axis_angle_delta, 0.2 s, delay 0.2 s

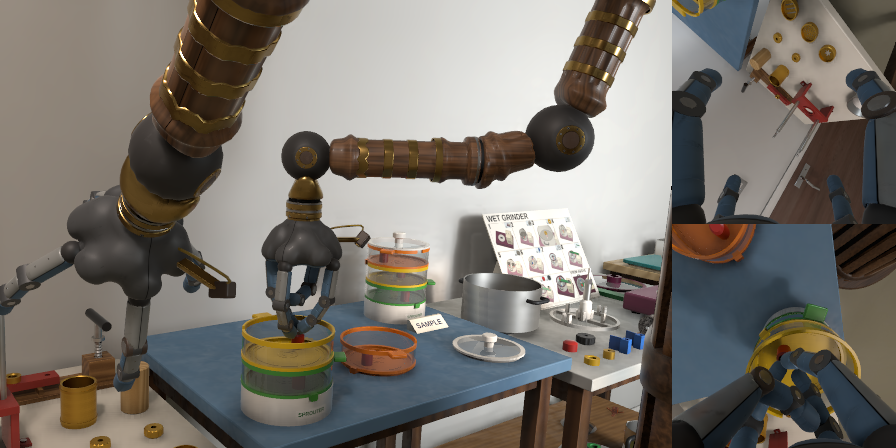R 524 86 134, 0 0 -100, -19 98 0, 0, tips 0 35 121, 8 0 177, 0 28 179, -8 0 177. L 524 468 261, 72 -26 -64, -60 22 -77, 195, tips 0 110 179, 110 0 179, 0 -110 179, -110 0 179. Base. Camera -137 949 480, 56 -81 -16, -82 -57 5

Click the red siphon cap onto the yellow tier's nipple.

right position: 0.0 0.1 -1.5; rotation: 0.02 1.00 0.05 0.5; thumb: 0.0 -0.1 0.0; index: -0.5 0.0 -0.3; middle: 0.0 0.0 0.0; ring: 0.5 0.0 -0.2
left position: 0.0 0.0 0.0
base: 0.0 0.0 0.0
